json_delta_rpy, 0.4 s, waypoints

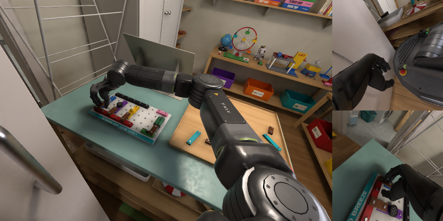R 670 -239 804, 3 1 -100, 94 33 3, 26, tips 15 25 125, 24 66 124, 6 66 124, -10 40 66, -21 39 59. L 22 255 439, 5 -17 -98, -84 53 -13, 31, tips 15 -23 124, 21 -70 126, 4 -70 125, -12 -71 122, -28 -73 109. Base. Head -45 34. Camera 150 -62 1246, 47 -59 -66, -69 -71 14

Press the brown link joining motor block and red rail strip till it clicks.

{"right": {"position": {"x": -3.3, "y": -0.4, "z": -4.3}, "rotation": {"roll": -0.7, "pitch": 1.6, "yaw": 0.0}, "grip": 0.33, "thumb": {"thumb_x": 0.1, "thumb_y": -0.4, "thumb_z": 0.0}, "index": {"index_x": -0.2, "index_y": 6.1, "index_z": 2.2}, "middle": {"middle_x": 1.3, "middle_y": 5.3, "middle_z": 2.6}, "ring": {"ring_x": 0.0, "ring_y": 0.0, "ring_z": 0.2}, "little": {"little_x": 0.4, "little_y": 0.0, "little_z": 0.0}}, "left": {"position": {"x": 0.6, "y": 0.0, "z": 0.3}, "rotation": {"roll": 0.1, "pitch": 0.1, "yaw": 0.0}, "grip": 0.32, "thumb": {"thumb_x": 0.1, "thumb_y": 0.3, "thumb_z": 0.1}, "index": {"index_x": 0.0, "index_y": -0.2, "index_z": 0.0}, "middle": {"middle_x": 0.0, "middle_y": -0.3, "middle_z": 0.0}, "little": {"little_x": 0.2, "little_y": -0.5, "little_z": -0.1}}, "base": {"forward": 0.1, "left": 0.1, "turn_left": 0.0}}
